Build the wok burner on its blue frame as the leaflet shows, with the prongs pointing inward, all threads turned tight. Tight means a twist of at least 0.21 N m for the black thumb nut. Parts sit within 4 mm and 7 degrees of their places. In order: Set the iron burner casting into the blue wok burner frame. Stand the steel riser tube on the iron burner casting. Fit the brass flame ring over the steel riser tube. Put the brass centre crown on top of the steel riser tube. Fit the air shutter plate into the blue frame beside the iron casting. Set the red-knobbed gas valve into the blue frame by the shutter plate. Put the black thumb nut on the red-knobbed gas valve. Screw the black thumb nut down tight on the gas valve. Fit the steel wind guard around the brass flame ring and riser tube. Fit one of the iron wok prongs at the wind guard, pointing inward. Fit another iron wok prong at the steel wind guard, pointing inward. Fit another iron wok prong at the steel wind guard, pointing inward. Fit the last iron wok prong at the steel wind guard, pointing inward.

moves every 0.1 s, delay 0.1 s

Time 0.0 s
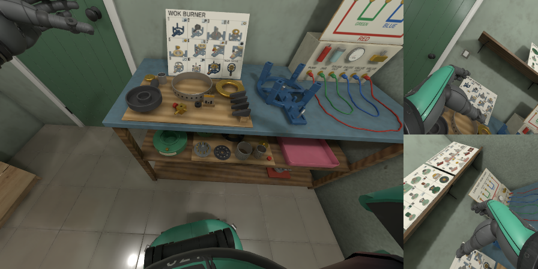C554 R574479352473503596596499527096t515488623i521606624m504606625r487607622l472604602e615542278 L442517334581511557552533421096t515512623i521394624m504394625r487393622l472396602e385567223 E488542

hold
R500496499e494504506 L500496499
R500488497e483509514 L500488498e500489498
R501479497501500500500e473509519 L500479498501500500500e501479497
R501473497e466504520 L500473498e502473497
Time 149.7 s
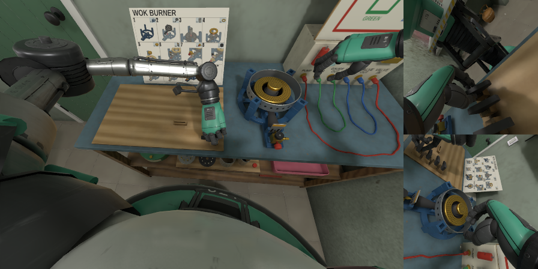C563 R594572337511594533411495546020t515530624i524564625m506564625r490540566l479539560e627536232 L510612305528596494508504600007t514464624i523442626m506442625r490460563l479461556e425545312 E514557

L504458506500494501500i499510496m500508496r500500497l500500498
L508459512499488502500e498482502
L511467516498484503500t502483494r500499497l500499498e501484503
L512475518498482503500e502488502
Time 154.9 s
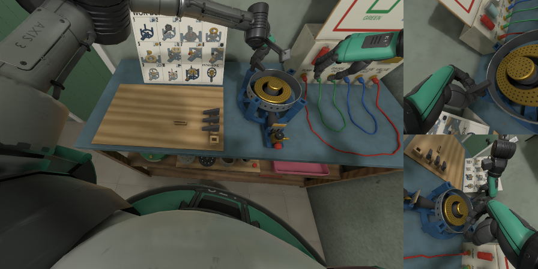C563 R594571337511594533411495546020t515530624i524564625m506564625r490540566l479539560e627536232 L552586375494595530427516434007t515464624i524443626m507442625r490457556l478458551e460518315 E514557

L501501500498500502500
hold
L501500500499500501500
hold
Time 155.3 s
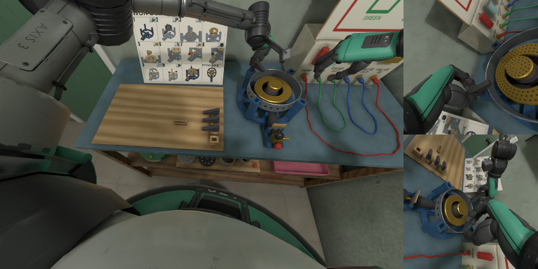C563 R594571337511594533411495546020t515530624i524564625m506564625r490540566l479539560e627536232 L552587375493596528426514434007t515464625i524443626m507442625r490457556l478458551e461519315 E514557

hold
L502504503496500505500
L505509505492500509500
L505512503493500508500
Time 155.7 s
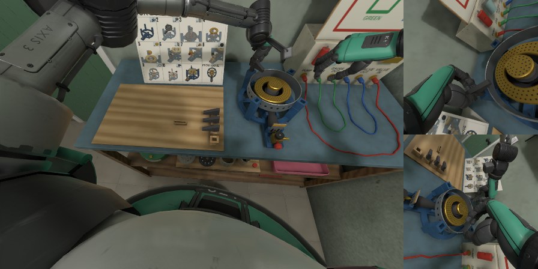C563 R594571337511594533411495546020t515530624i524564625m506564625r490540566l479539560e627536232 L553588376488596525426508433007t515464625i524443626m507442625r490457556l478458551e463519315 E514557

L503511501
L500509500
L499505499t502486495i498507498m499505498
Lt501495498i499502499m500502499
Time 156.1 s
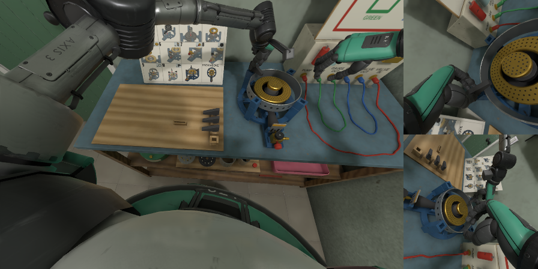C563 R594571337511594533411495546020t515530624i524564625m506564625r490540566l479539560e627536232 L553592377483597520426501433007t515464625i524443626m507442625r490457556l478458551e469523314 E514557

Lt500501500i500499500m500499500
L500499500t500501500m500499500
Lt500502500i500499500m500498500
Lt500502500i500498500m500498500
hold
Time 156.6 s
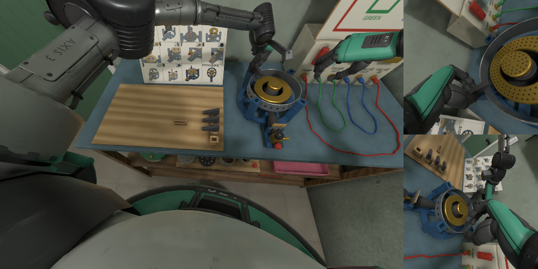C563 R594571337511594533411495546020t515530624i524564625m506564625r490540566l479539560e627536232 L553592377484596520426501433012t515467625i524440626m507440625r490457556l478458551e469524314 E514557

L500497499i500498500r500501502l500501501
L499484498500499499500r500503503e497488500
L496469495500498497500r500503504l501502505e488478501
L489464486502496493500r500501506l501501504
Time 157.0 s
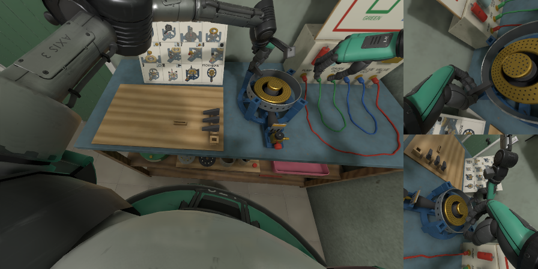C563 R594572337511594533411495546020t515530624i524564625m506564625r490540566l479539560e626536232 L553589376484597520426502433015t515468625i524438626m507439625r490459558l478460552e469522314 E514557

L481472474503493488500r500500505
L474486466502491486500r500500504l500500502
L471497462501489485500
L470506458499487487500r500500502l500500502e460497501
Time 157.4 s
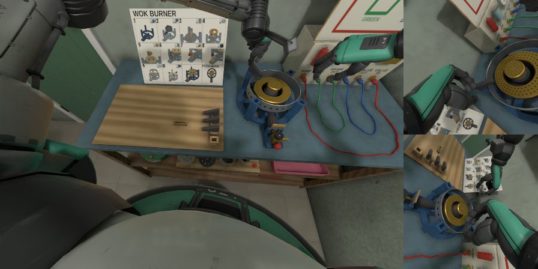C563 R594572338511594533411494546020t515530624i524564625m506564625r490540566l479539560e627536232 L546580366498597523435516426015t515468625i524438626m507439625r490460564l478461557e454512315 E514557

L470511456498486490500e467500499
L470516455496485494500l500500502e476503499
L470519456495485497500i500501500e485504500
Re500498500 L471521457494484501500l501500501
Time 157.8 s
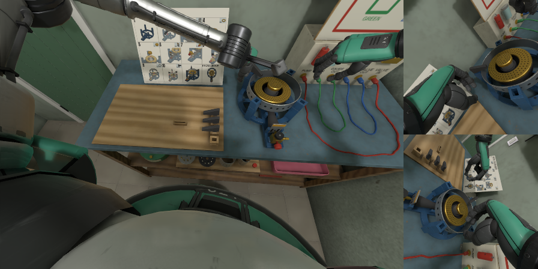C563 R594572337511594533411495546020t515530624i524564625m506564625r490540566l479539560e627536232 L534584348506598521453521414015t515468625i524438626m507439625r490460566l478461559e439511315 E514557

L471523458494484505500
L473522459493485507500
L473526459493485509500
L474525461494485509500
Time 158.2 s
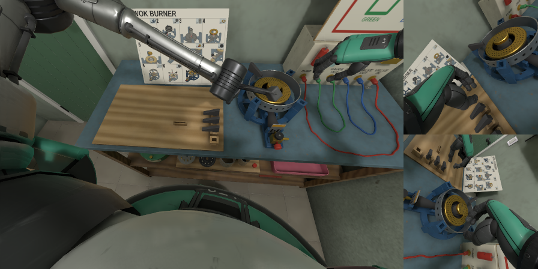C563 R594572338511594533411495546020t515530624i524564625m506564625r490540566l479539560e627536232 L522593331498599513472512405014t515468625i524439626m507439625r490460566l479461560e438513315 E514557

L476525462494486509500e518511503
L479521468495488507500
L484516475497491505500
L491509486499495503500
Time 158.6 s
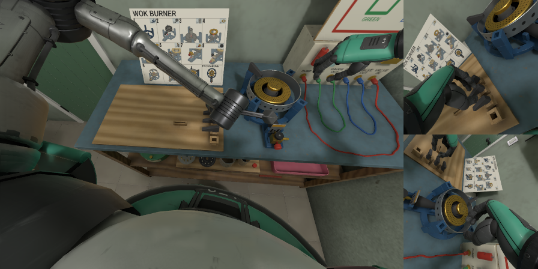C563 R594572338511594533411495546020t515530624i524564625m506564625r490540566l479539560e627536232 L512602317486599505489503401014t515468625i524439626m507439625r490460566l479461560e443518316 E514557

hold
hold
hold
L499507500
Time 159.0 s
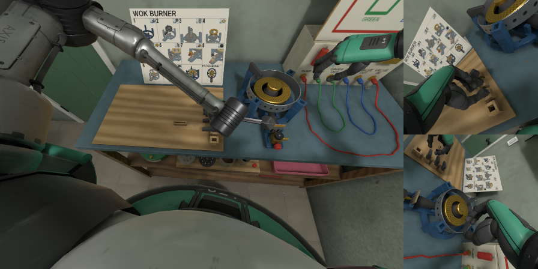C563 R594572338511594533411495546020t515530624i524564625m506564625r490540566l479539560e627536232 L511603314484599504491503400014t515468625i524439626m507439625r490460566l479461560e445519317 E514557

L499515500500499500500
L499522500
L500524501t500496500i500504500m500503500e508512501
L500518500t500494500i500506500m500505500
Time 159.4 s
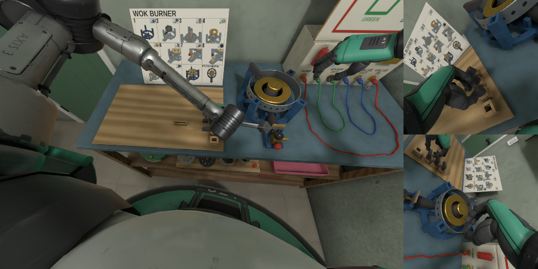C563 R594572338511594533411495546020t515530624i524564625m506564625r490540566l479539560e627536232 L511608314484599504492502400014t515468625i524439626m507439625r490460566l479461560e446523317 E514557

L500508500t500494500i500507500m500505500
Lt500497499i499503499m500501499
Lt501491497i498505498m499503498r500500499l500500499
Lt502484494i498507496m499506497r500500497l500500497
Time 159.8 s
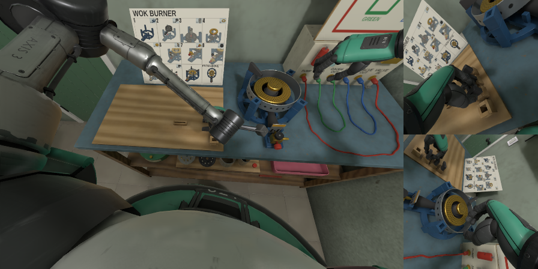C563 R594572338511594533411495546020t515530624i524564625m506564625r490540566l479539560e627536232 L511613315484599504492503400009t514466625i524443626m507442625r490460566l479461560e448525317 E514557

Lt503481493i498509496m499508496
L500497500i498510496r500500497l501500497
L500483500500501500500r500500497
L501467500499502500500t502483494r500500497l501499498
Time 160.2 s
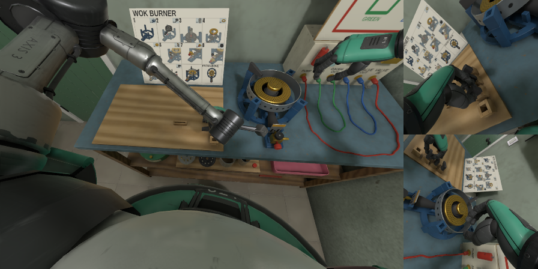C563 R594572338511594533411495546020t515530624i524564625m506564625r490540566l479539560e627536232 L511612314484599504492502400007t515464624i524443626m506442625r490460562l479460556e447525317 E514557

L505462502499508499500r500500497l500500498e485475497
L509468504499514499500
L511477505499517499500r500499497l500500498
L511482506499518499500
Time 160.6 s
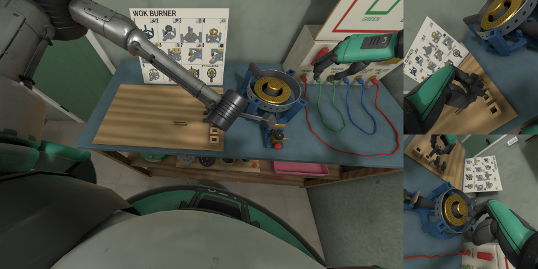C563 R594572338511594533411495546020t515530624i524564625m506564625r490540566l479539560e627536232 L513599316485599505479501402007t514464624i524443626m506442625r490460559l479460554e442517316 E514557

L511486506499519499500
L511488506499519500500r500499499l500499499
L511490505499518500500e489492497
L511490505499518499500e489492496
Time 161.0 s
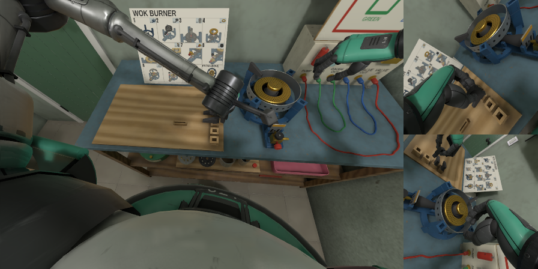C563 R594572338511594533411495546020t515530624i524564625m506564625r490540566l479539560e627536232 L518594318487599506454500411007t514464624i524443626m506442625r490459557l479459552e437513315 E514557

L511490505499518499500r499499499l500499499e489492496
L510491506499519500500
L510492506499519500500
L511491506500518499500
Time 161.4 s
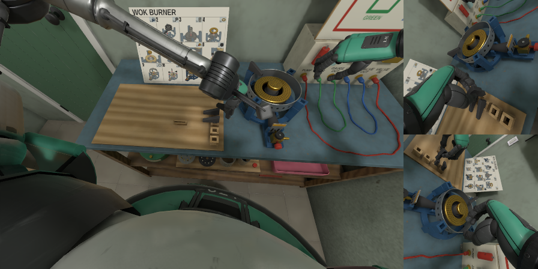C563 R594571337511594533411495546020t515530624i524564625m506564625r490540566l479539560e627536232 L522590320490599508433499426007t514464624i524443626m506442625r490458556l478458551e432509313 E514557

L511492505500518499500
L511493505500518500500
L511494505499519500500e499494498
L511494505500519500500
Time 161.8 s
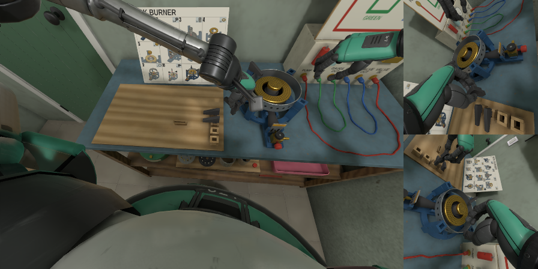C563 R594571337511594533411495546020t515530624i524564625m506564625r490540566l479539560e627536232 L527587323492599510416499446007t514464624i524443626m506442625r490458556l478458551e430509312 E514557

L511493505500518500500
L510494505500518501500
L511494506500519501500
L511494506501519500500
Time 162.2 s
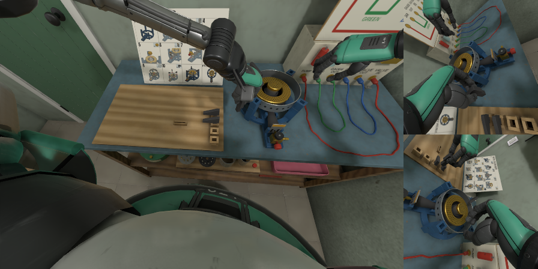C563 R594572338511594533411495546020t515530624i524564625m506564625r490540566l479539560e627536232 L532585325494599511405498469007t514464624i524443626m506442625r490458556l478458551e431507312 E514557

L511495505501519500500
L510495505501518500500
L510495505501518501500
L510495505501519501500
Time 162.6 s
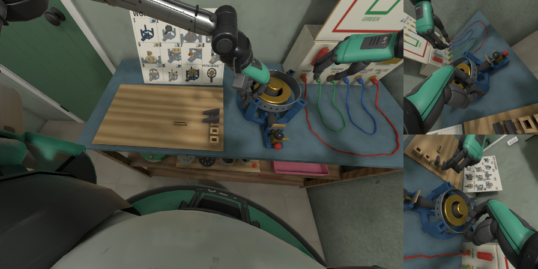C563 R594572338511594533411495546020t515530624i524564625m506564625r490540566l479539560e627536232 L536584327498599513400498495007t514464624i524443626m506442625r490458556l478458551e433508313 E514557

L511495505501519501500
L511496505501519501500e512514505
L511497505501519501500e512512504
L511497505501519501500
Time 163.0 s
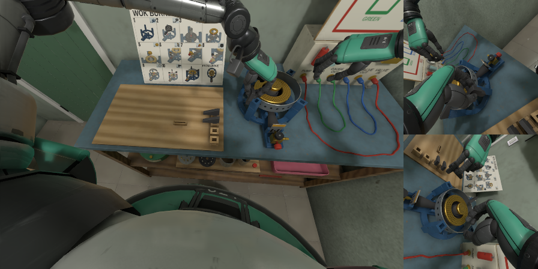C563 R594572337511594533411495546020t515530624i524564625m506564625r490540566l479539560e627536232 L541582330500599515402497521007t514464624i524443626m506442625r490458556l478458551e437514315 E514557

L511497505502518501500
L511497505502518501500
L511498505502519501500
L510498505502519502500
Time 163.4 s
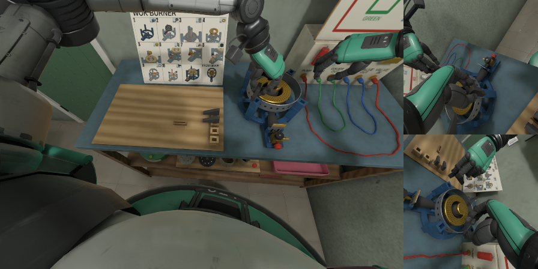C563 R594572337511594533411495546020t515530624i524564625m506564625r490540566l479539560e627536232 L546581332502599516411495545007t514464624i524443626m506442625r490458556l478458551e443520317 E514557

L510500505502518502500
L511501505502518502500
L510503504502516501500
L508505503502513501500
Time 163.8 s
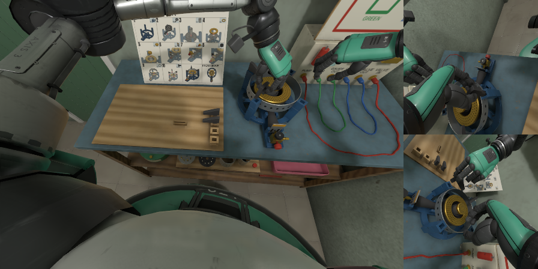C563 R594572337511594533411495546020t515530624i524564625m506564625r490540566l479539560e627536232 L550581334505598518426491567007t514464624i524443626m506442625r490458556l478458551e452524317 E514557

L504504502
L501502501501503500500
L499499500
L499499499500500500500e501496500
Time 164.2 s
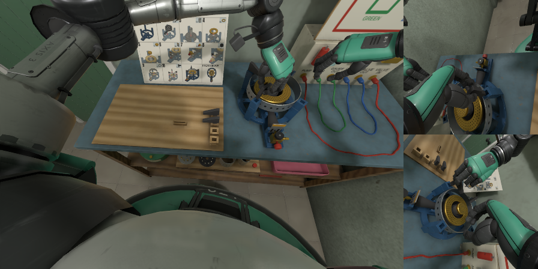C563 R594572337511594533411495546020t515530624i524564625m506564625r490540566l479539560e627536232 L552583335506598519433490573007t514464624i524443626m506442625r490458556l478458551e457526317 E514557

hold
L500499500
L500500500
L499503499501500500500
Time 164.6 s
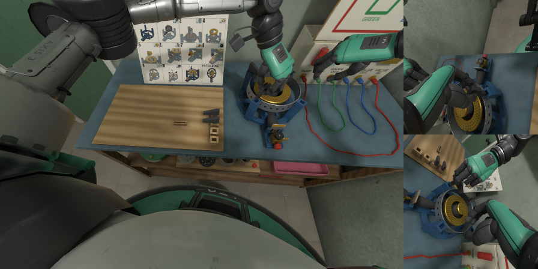C563 R594572338511594533411495546020t515530624i524564625m506564625r490540566l479539560e627536232 L552583335506598519432490573007t514464624i524443626m506442625r490458556l478458551e458526317 E514557

L498506498502500499500
L499506498
L499504500
L501502499
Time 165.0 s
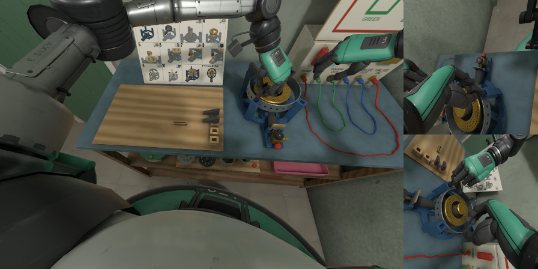C563 R594572338511594533411495546020t515530624i524564625m506564625r490540566l479539560e627536232 L552585335507598520432489573007t514464624i524443626m506442625r490458556l478458551e456526317 E514557

L502501498
L501501498499501499500
L499502500498501498500
L498501502
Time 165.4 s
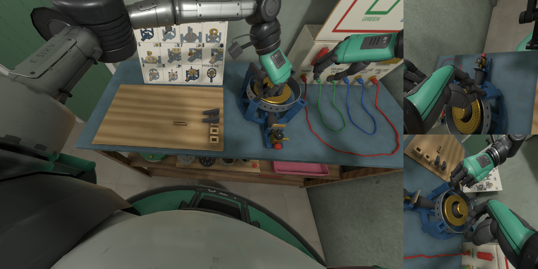C563 R594572338511594533411495546020t515530624i524564625m506564625r490540566l479539560e627536232 L552586334507598520433490573007t514464624i524443626m506442625r490458556l478458551e457527317 E514557

L499500501
hold
hold
hold
L497504503495500496500
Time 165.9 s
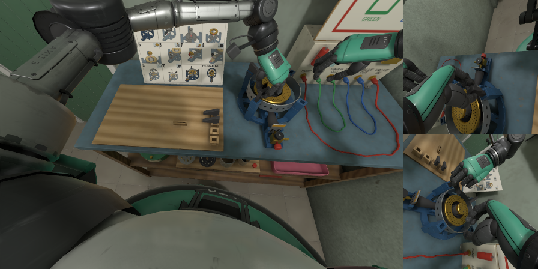C563 R594572338511594533411495546020t515530624i524564625m506564625r490540566l479539560e627536232 L552587335508598518433492573007t514464624i524443626m506442625r490458556l478458551e456528317 E514557

L495509505491500492500
L495513505492500493500
L498512502
L500509499
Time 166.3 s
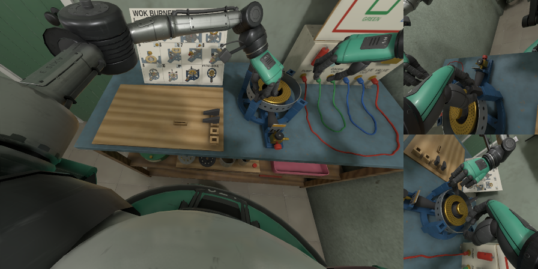C563 R594572338511594533411495546020t515530624i524564625m506564625r490540566l479539560e627536232 L551590336516598509432504574007t514464624i524443626m506442625r490458556l478458551e454534317 E514557

L500506499t501487496i499508498m500505498r500499500
Lt500495498i500502499m500502499
Lt500501500i500499500m500499500r500501500
L500500500t500501500i499498500m500499500r500501500
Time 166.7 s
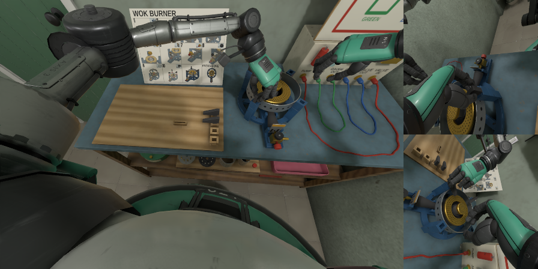C563 R594572338511594533411495546020t515530624i524564625m506564625r490540566l479539560e627536232 L551592336516598510433504574009t514465624i524442626m506441625r490457556l478458551e454536317 E514557

Lt500501500i499498500m500498500
Lt500502500i500498500m500498500
hold
R498500500t500503500i500497500m500497500 L499496500t501501500i500498500m500501500r500500501l500500501
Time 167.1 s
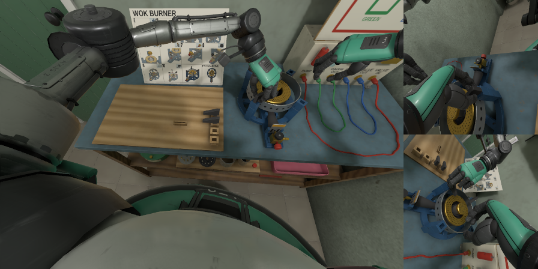C563 R594572338511594533411495546020t515530624i524564625m506564625r490540566l479539560e627536232 L551593336516598510433504574013t514467624i524440626m506439625r490458556l478458551e454536317 E514557

R488500500500504502500t500506498i500497499m500497499l500500499 L495483500501498500500m500501500r500500503l500502504e491488502
R477501499500509503500t500502500i500498500m500498500l499500500 L489470501501495499500t501502500i500498500m500498500r500501504l500501503e481480503
R466501499501513505500l500500501 L477468503502489498500t500503500i500497500m500496500r500501507l501502505
R459502499501515507500l500500501 L466474504503485497500m500497500l500500503
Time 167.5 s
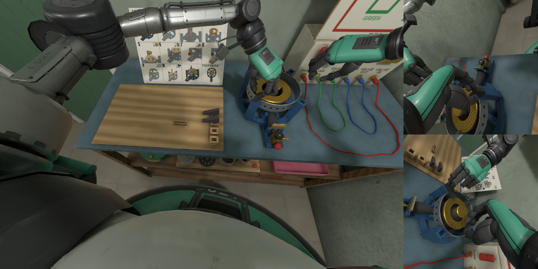C563 R588572337511594532415492553014t515533624i524561625m506561625r490540566l478539559e626536232 L548585336516598512429503571016t515469624i524437626m506438625r490459560l478460554e450531317 E514557

R455504499502516509500l501500500 L460481505504482496500r500500504l500500503
R454504499502516509500 L459486505503482496500r500500502
R455504499501517509500 L459489506502482496500l501500501e448489486
R456505499500517508500 L460492506501482496500l501500501e452489483
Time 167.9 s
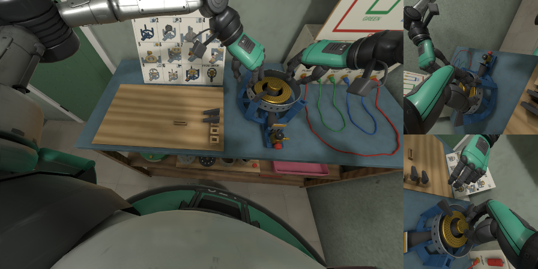C563 R570574337508594532430482570014t515532624i524561625m506561625r490540566l479539560e626537233 L532577338517596521414504551020t514471624i524435626m506436625r490459565l478460558e429526315 E514557

R456506499500517507500 L459493506501481496500r500500501e455490480
R455507499499517506500 L459494506500481497500l500501501
R455508500498518505500e485514535 L458494506500481497500
R456509501497518504500 L458496506500482497500
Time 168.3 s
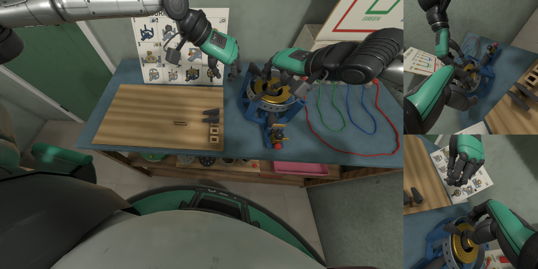C563 R552577337506595529451477584014t515532624i524561625m506561625r490540566l479539560e623542242 L515575341516595526404509527020t514471624i524435626m506436625r490460566l478461559e410522307 E514557

R458510501497517502500 L458496506499482497500
R458511500496517500500 L458497507499481497500
R460512501495517498500 L458497507498481498500
R461515501494516497500 L458498506498481498500
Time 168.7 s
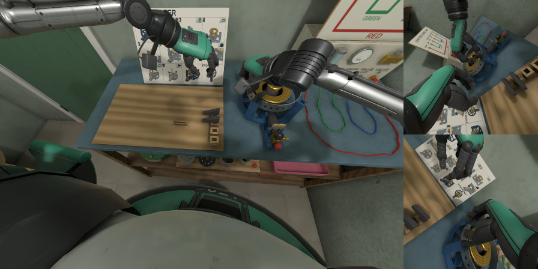C563 R535581336510597523473481594014t515532624i524561625m506561625r490540566l479539560e613549258 L498573344513595529401514500020t514471624i524435626m506436625r490460566l478461559e395523295 E514557

R463517501493515495500e455509540 L459498506499482498500
R464520500493515494500e452507536 L460498506499482497500
R466525500494514493500e450508530 L465498505499484498500
R468532500494513493500e452511523 L473499504500488498500
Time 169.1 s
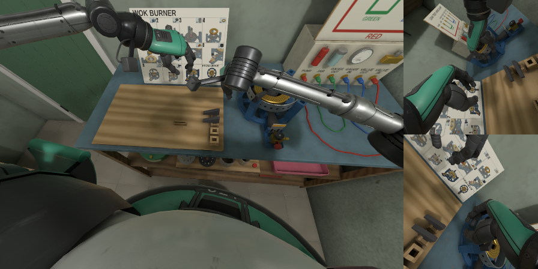C563 R520589336520597510494491599014t515532624i524561625m506561625r490540566l479539560e594553275 L482572346509595530405517475020t514471624i524435626m506436625r490460566l478461559e385525282 E514557

R477534500496509495500 L485500502500493499500
R487531500498506497500
R496519500
R499508500
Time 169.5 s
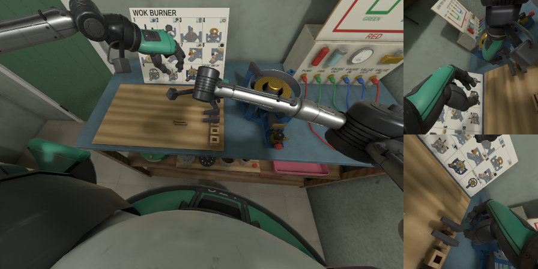C563 R513602336528596502505496600014t515532624i524561625m506561625r490540566l479539560e579558281 L476572347508595531408519466020t514471624i524435626m506436625r490460566l478461559e382527276 E514557

hold
hold
R500506500499499500500
R500514500
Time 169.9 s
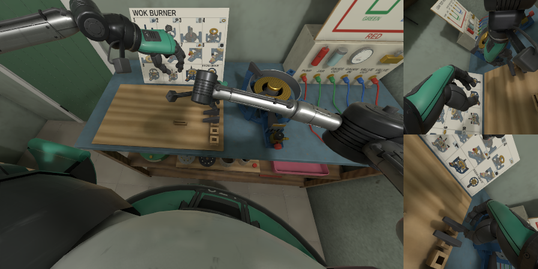C563 R512603336527596502505496600014t515532624i524561625m506561625r490540566l479539560e578559281 L476572347508595531408518467020t514471624i524435626m506436625r490460566l478461559e382527276 E514557

R501522500
R501524500t500503500i500497500m500497500
R500518500t500505500i500495500m500495500
R500508500t500505500i500494500m500494500
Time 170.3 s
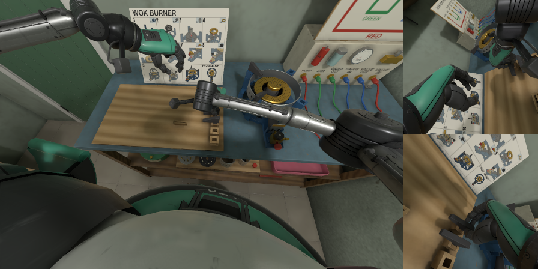C563 R513611336528596502505497600012t515534625i524560626m506560626r490540566l479539560e578562279 L476572347508595531408518467020t514471624i524435626m506436625r490460566l478461559e382527276 E514557

Rt500501499i500499499m500499499
Rt501508497i499497498m500497498r500500499l500500499
Rt502515495i498494498m500495497r500500497l500500497
Rt502518493i498492497m499492496
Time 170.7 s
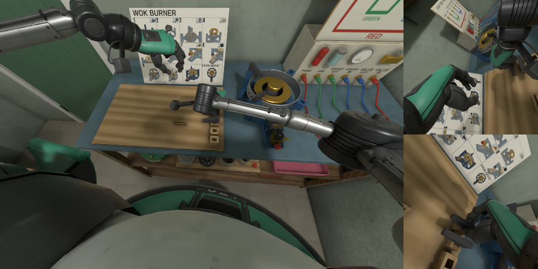C563 R512612336528596502505497600009t515534624i524558625m506558625r490540566l479539560e578563279 L476572347508595531408518467020t514471624i524435626m506436625r490460566l478461559e382527276 E514557

R500497500t502517494r500500497l501500497
R500482500i499492497r500500497e503491504
R502464501500499500500r500500497l501501498e506484506
R512452505501497501500r500500497l500500498e515479504 L500499500
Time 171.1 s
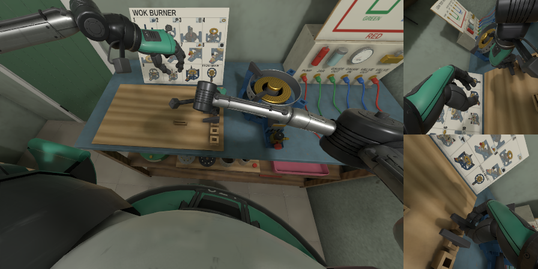C563 R512610336527596502504497600007t515536624i523558625m506558625r490540562l479539556e578562279 L476572347508595531408518467020t514471624i524435626m506436625r490460566l478461559e382527276 E514557

R523451510501494501500e526478498
R535457515501491502500r500501497l500500498e535479491
R542465519501488502500e540481485
R547472521501487502500e542484479
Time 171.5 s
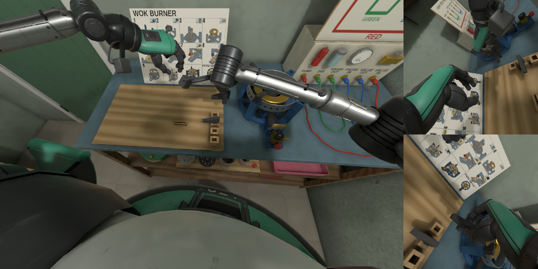C563 R523590341525597506495496600007t515536624i524558625m506558625r490541558l479540553e587553279 L476572347508595531408518467020t514471624i524435626m506436625r490460566l478461559e382527276 E514557

R549476522502487502500r499501499l500501499e540486476
R551479523503486502500e536487474
R552484522503486501500e532489473
R553485523503486501500i498491497r500501499l500501499
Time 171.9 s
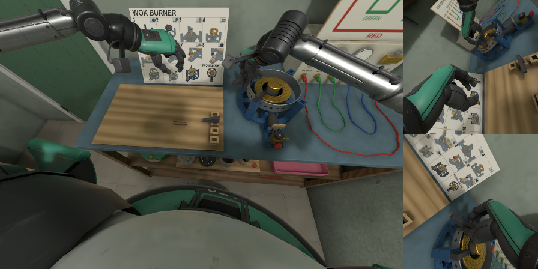C563 R542581350521597513476493597007t515536624i524558625m506558625r490542557l478541552e603547270 L476572347508595531408518467020t514471624i524435626m506436625r490460566l478461559e382527276 E514557

R553488523502486501500
R553491524503485501500
R553493524503485501500
R554496523504485500500
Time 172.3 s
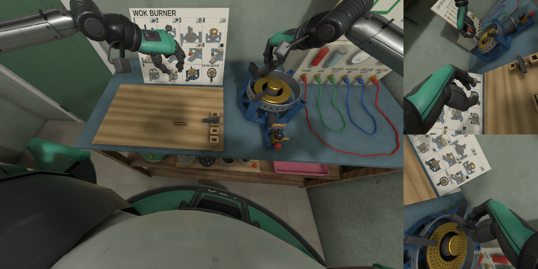C563 R561577359517597519459490591007t515536624i523558625m506558625r490542556l478541551e613544261 L476572347508595531408518467020t514471624i524435626m506436625r490460566l478461559e382527276 E514557

R554498524504486500500
R553503523504486499500
R550508522504486499500
R540515517503489499500
